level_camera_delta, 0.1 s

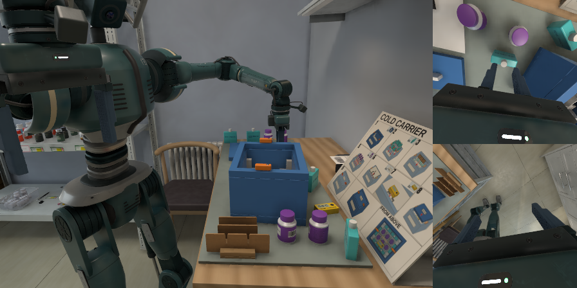R -191 96 316, 0 100 0, -49 0 -87, 110. L 225 320 947, 0 100 0, -8 0 -100, 34. Base. Camera 445, -2 31 95, 100 5 0

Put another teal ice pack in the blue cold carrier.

R500500500 L500505500 B500500500
